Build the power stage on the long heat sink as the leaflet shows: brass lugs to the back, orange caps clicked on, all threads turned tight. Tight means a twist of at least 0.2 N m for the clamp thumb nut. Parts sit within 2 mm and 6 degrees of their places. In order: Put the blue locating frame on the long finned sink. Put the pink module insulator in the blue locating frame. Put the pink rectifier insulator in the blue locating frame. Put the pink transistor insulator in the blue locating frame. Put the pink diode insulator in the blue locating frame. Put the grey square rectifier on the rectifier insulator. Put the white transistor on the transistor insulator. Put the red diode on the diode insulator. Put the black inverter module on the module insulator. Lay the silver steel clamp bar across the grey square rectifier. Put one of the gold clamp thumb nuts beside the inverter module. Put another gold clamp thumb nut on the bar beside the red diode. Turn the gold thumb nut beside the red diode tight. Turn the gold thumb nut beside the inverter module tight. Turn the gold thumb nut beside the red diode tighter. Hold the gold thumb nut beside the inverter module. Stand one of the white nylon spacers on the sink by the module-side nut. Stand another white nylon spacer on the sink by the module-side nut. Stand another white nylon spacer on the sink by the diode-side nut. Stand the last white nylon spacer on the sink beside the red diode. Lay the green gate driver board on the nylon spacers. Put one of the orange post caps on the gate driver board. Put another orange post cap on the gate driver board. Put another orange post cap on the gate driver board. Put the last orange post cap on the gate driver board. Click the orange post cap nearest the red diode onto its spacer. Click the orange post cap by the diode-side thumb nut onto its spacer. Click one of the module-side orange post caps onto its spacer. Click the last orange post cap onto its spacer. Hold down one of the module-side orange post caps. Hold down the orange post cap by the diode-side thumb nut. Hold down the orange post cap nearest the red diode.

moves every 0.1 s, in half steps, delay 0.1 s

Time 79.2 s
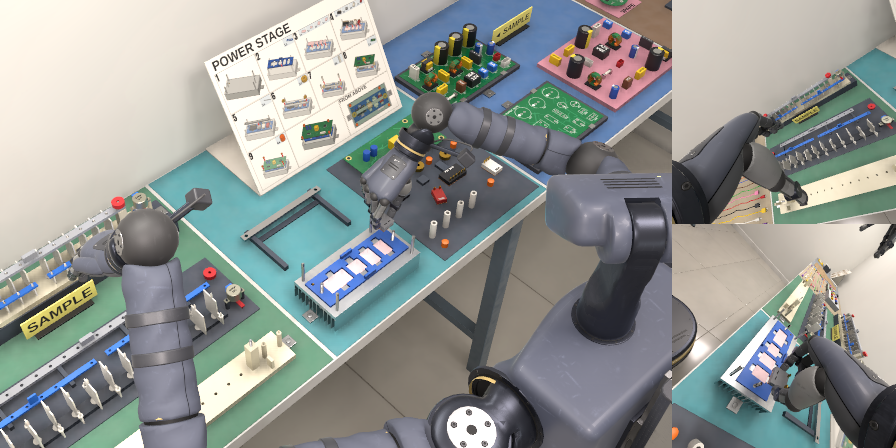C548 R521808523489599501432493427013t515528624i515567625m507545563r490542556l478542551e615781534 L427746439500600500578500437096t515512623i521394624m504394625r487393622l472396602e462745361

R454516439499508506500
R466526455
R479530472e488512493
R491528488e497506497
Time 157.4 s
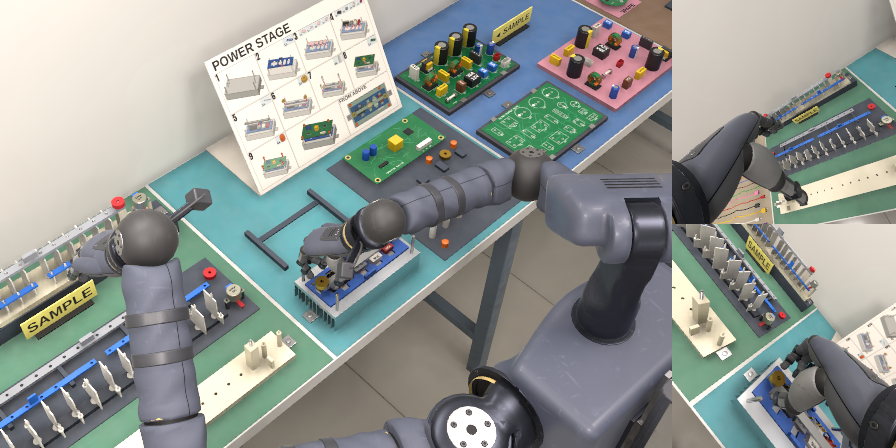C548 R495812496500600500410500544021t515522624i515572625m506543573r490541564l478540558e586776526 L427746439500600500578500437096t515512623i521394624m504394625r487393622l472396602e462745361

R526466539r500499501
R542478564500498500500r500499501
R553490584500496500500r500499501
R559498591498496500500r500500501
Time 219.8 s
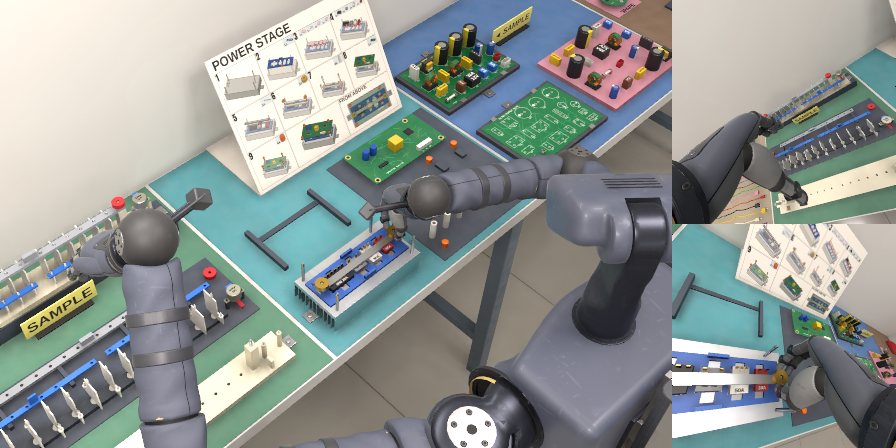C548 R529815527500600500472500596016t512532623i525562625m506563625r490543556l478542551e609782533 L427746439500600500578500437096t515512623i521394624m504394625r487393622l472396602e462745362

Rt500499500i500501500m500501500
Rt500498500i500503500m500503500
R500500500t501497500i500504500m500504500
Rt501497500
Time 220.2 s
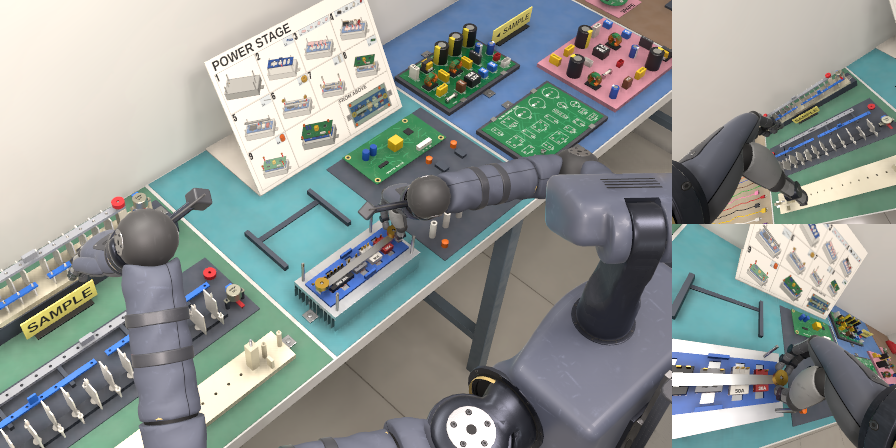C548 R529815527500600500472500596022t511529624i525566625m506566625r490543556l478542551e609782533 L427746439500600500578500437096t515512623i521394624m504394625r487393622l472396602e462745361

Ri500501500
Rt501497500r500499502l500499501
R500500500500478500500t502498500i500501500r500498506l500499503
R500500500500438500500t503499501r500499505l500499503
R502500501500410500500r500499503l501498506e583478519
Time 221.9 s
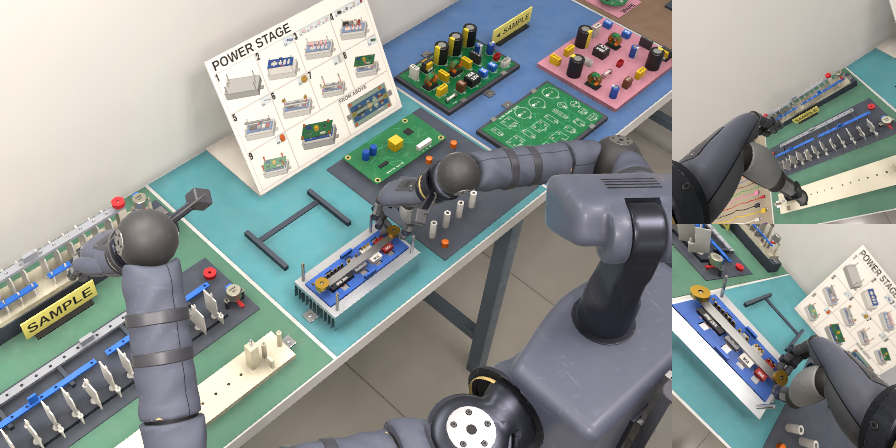C548 R529815527500600500415500552021t515529625i524564625m506565626r490540566l478539559e627777537 L427746439500600500578500437096t515512623i521394624m504394625r487393622l472396602e462745361

Rt501509498i500497499m500495498
Rt502523494i499491497m500489496r500500498l501500498
Rt504534487i498485494m499484493r500500497
Rt504535485i497484493m499483492l501501497
R500500500500512500500t503527490i497488496m499486494r500500497
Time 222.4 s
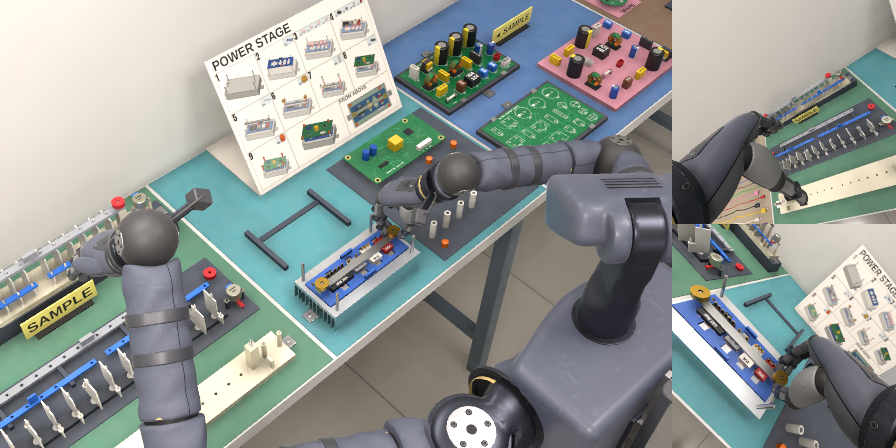C548 R529815527500600500415500552016t515531624i524562625m506563625r490540564l479539557e627777537 L427746439500600500578500437096t515512623i521394624m504394625r487393622l472396602e462745361

R500500500500532500500t502523491i498489496m500488494r500500497l501500498
R500500502500546500500l500500498e468506497
R500500502500552500500t504527489i498488495m500485493r500500497l500500498
R500500502500542500500t506530487i497487495m499483492l500500498
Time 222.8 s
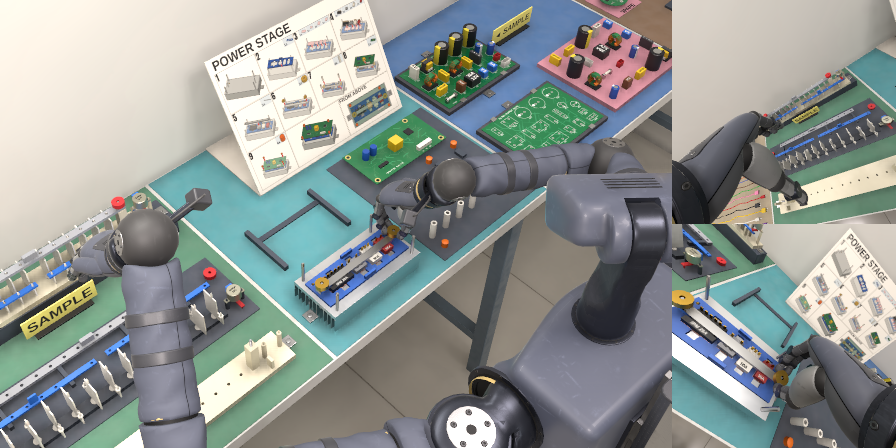C548 R528815527500600500426500568016t513532624i524561625m506564625r490540561l479540555e623778536 L427746439500600500578500437096t515512623i521394624m504394625r487393622l472396602e462745361

Rt508533485i497486494m498481491r500501497l500501498
R502500501500506500500i497487495l500501498
Rt511532486
Ri496486495r500501499l500501499
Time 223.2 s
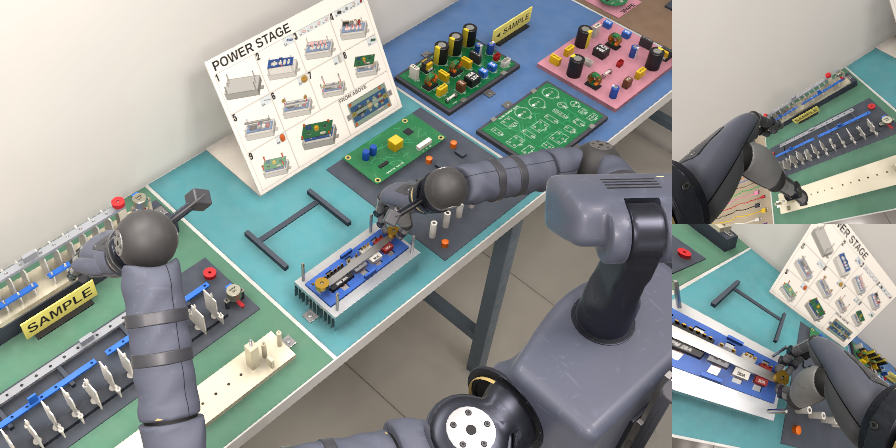C548 R528815526500600500440500580014t510533623i525560624m504563625r490541558l479541552e619780535 L427746439500600500578500437096t515512623i521394624m504394625r487393622l472396602e462745361

R500500502500506500500
R500500502500516500500
R501500504500526500500t511532486i497485494m502483493r499501499
R501500504501530498500
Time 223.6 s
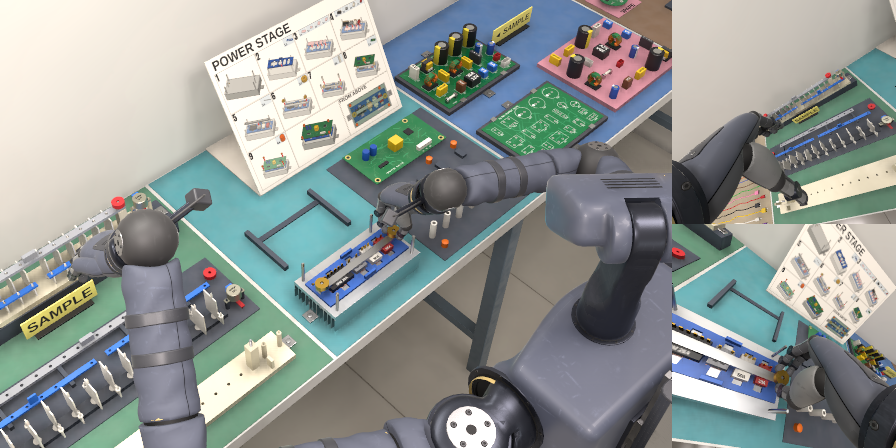C548 R528815526499600500447500585014t511533623i524561625m504563625r490542557l478542551e616781535 L427746439500600500578500437096t515512623i521394624m504394625r487393622l472396602e462745361

R500500502500528498500
R500500502500526500500
R500500502500524500500t513532485i495485494m498482491r500501499e479500497
R500500502500522500500
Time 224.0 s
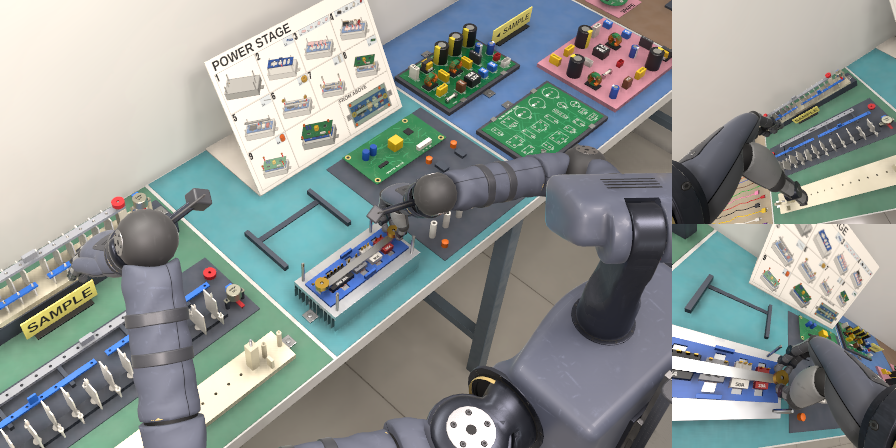C548 R528815527500600500464500593014t510533623i526560625m507564625r490542556l478542551e611782534 L427746439500600500578500437096t515512623i521394624m504394625r487393622l472396602e462745361

R502500501500516500500t515532485
hold
R502500501
hold
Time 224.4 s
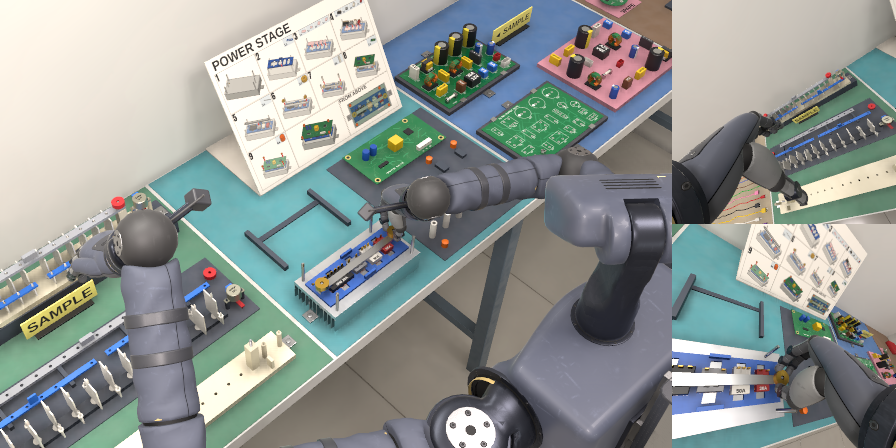C548 R528815527500600500472500596014t512533624i525561625m505563625r490543556l478542551e609782533 L427746439500600500578500437096t515512623i521394624m504394625r487393622l472396602e462745362

R502500501500502498500
hold
hold
Rt507517494i498492497m500491496
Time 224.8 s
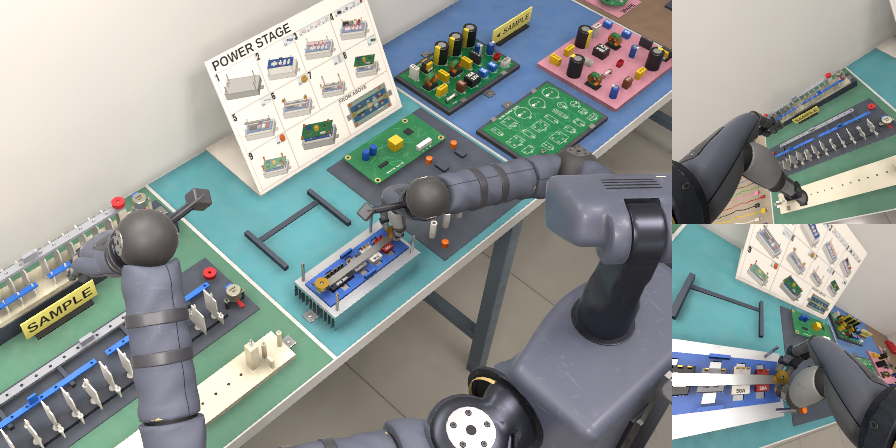C548 R528815527500600500473500596015t513532624i525561625m505563625r490543556l478542551e609782533 L427746439500600500578500437096t515512623i521394624m504394625r487393622l472396602e462745362

Rt499500500i500499500m500499500
Rt500499500i500501500m500501500
Rt500498500i500503500m500503500
Rt501497500i500504500m500504500
Rt502494500i499505500m500505500r500499502l500499502
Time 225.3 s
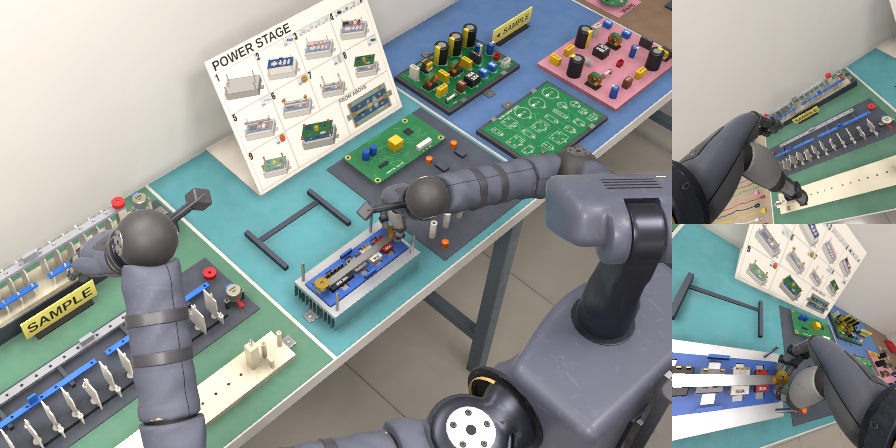C548 R529815527500600500473500596021t512529624i525565625m505566625r490543556l478542551e609782533 L427746439500600500578500437096t515512623i521394624m504394625r487393622l472396602e462745362

Rt502495500i499505500m501502500r500497503l500500503
Rt502497500i499503500r500498506l500499504
R500500500500478500500t501500500i499501500r500499503
R500500500500438500500r500500502l501497504
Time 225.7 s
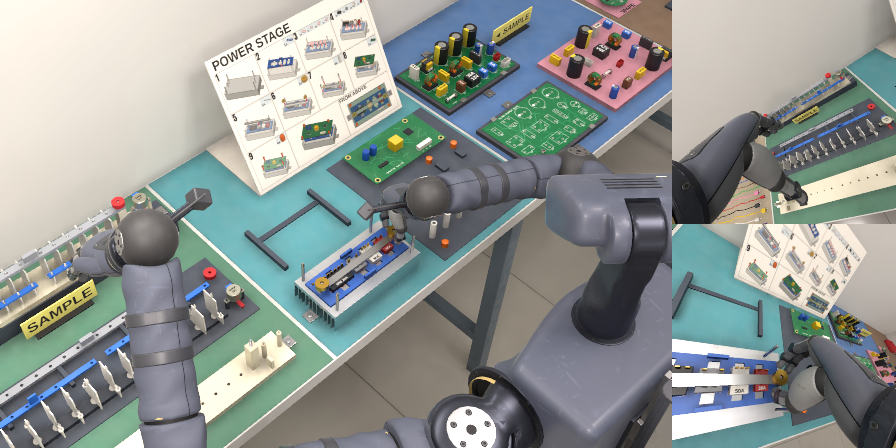C548 R529815527500600500472500596029t514524624i524569625m506569625r490540560l478541555e609782533 L427746439500600500578500437096t515512623i521394624m504394625r487393622l472396602e462745362

R502500500498408500500r500500502l501498503
R502498501499398502500l501499503e591472517
R502498501500418502500r500500502
R500496500500458502500r500500502
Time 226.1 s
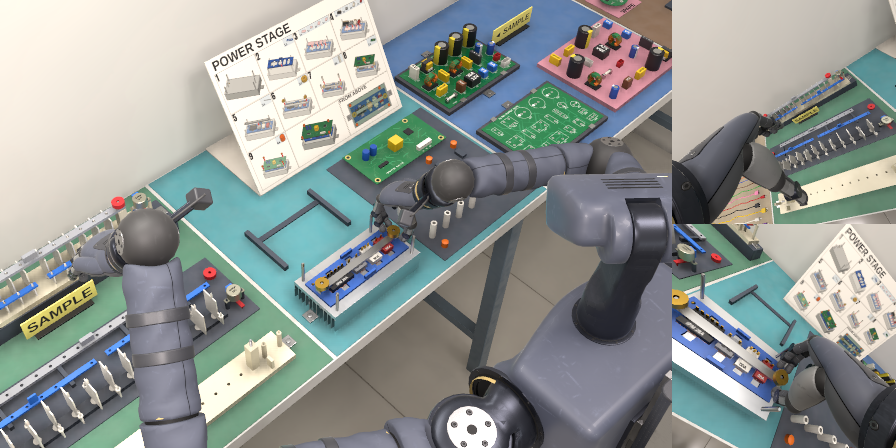C548 R529815527501600500417500556029t514525624i524569625m506569625r490540563l479539559e626777537 L428746440500600500578500437096t515512623i521394624m504394625r487393622l472396602e462745362

Rr500500502l500500501
R498500499r500500502
Rt501500500r500500502
hold
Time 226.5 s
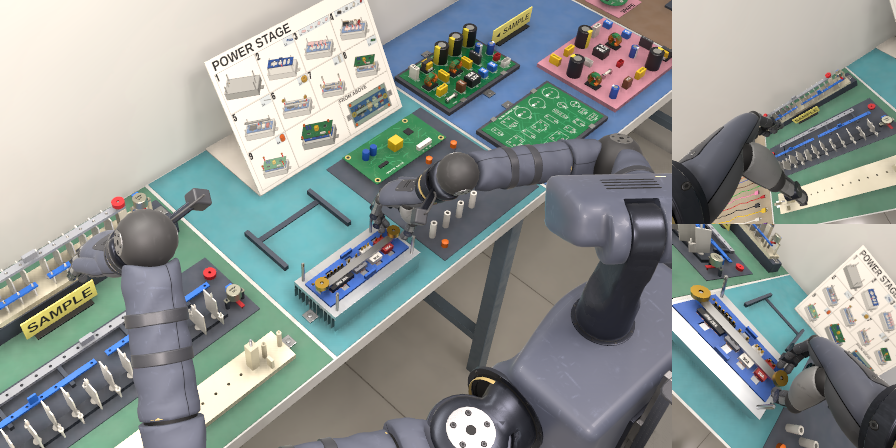C548 R529815527500600500415500552029t514525624i524569625m506569625r490540565l478539560e627777537 L427746439500600500578500437096t515512623i521394624m504394625r487393622l472396602e462745362

Rt501503500i500497500m500496500
Rt500504500i500496500m500495500
Ri500496500m500495500
Rt500503500i500496500m500495500
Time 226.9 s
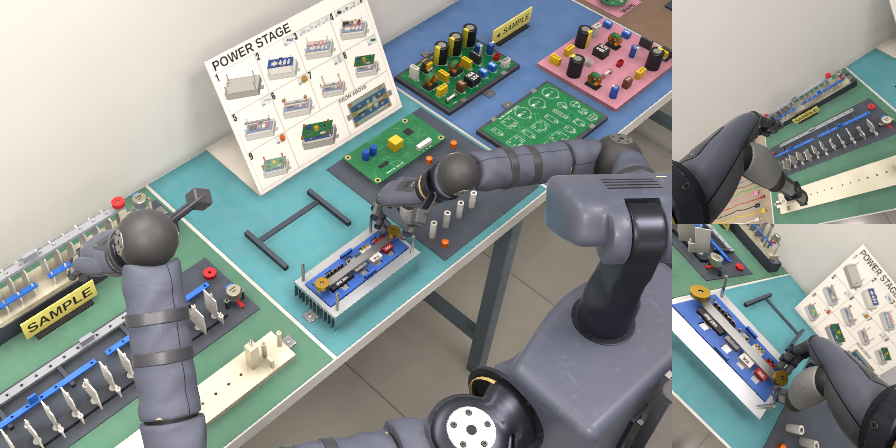C548 R529815527500600500415500552022t515528624i524565625m506564626r490540566l478539560e627777537 L427746439500600500578500437096t515512623i521394624m504394625r487393622l472396602e462745362

Rt500499500i500496500m501500500
Ri500498500
Rt501512497i499495498m500493497r500500499l501500499
Rt502525492i498488496m499487495r500500497l501500497
R502500500500504500500t502526491m499486494
R502498500500520500500t503522492m499489495r500500497
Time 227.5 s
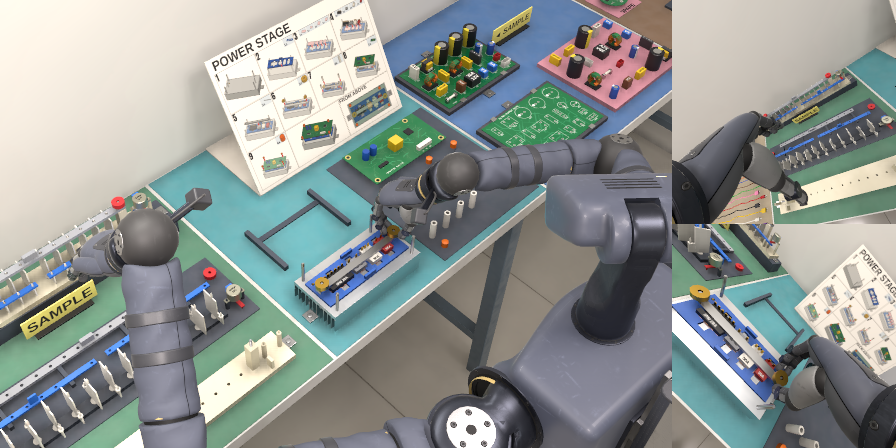C548 R529815527500600500415500552017t515530624i523563625m506562625r490540564l479539558e627777537 L427746439500600500578500437096t515512623i521394624m504394625r487393622l472396602e462745362

R500498498500540500500t503522492i498488496m499488495r500500497l501501497
R500500498500550500500t504523491i498487495m499487494
R500500500500550500500t506527490i498486495m500485494r500500497
R500498500500532500500t509530487i498485494m500483492r500500497l500500498
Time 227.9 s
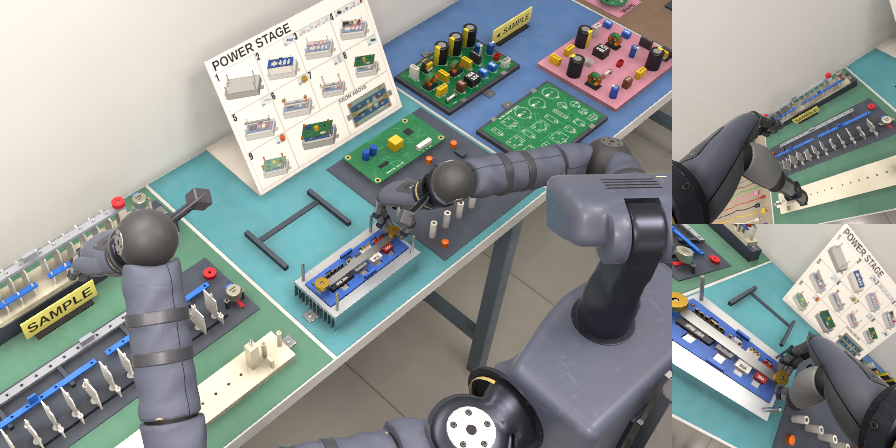C548 R528815527500600500433500574017t511531623i523562625m506563625r490540561l479540555e620779536 L427746439500600500578500437096t515512623i521394624m504394625r487393622l472396602e462745362

R502498501t510532486m499481491l500500498
Rr500501497l500500498
Ri497487495l500501498
R502498501502502500500
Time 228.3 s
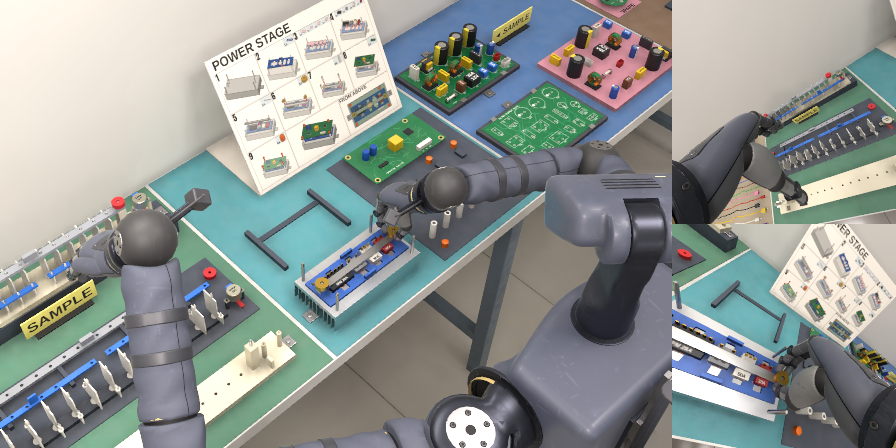C548 R528815526500600499440500580015t515532623i524560624m505564626r490541558l479540552e619780536 L427746439500600500578500437096t515512623i521394624m504394625r487393622l472396602e462745362

R503500503502512500500
R505500503500524498500t504530487r499501499l500501499
R505498503500530498500
R505500503500530500500
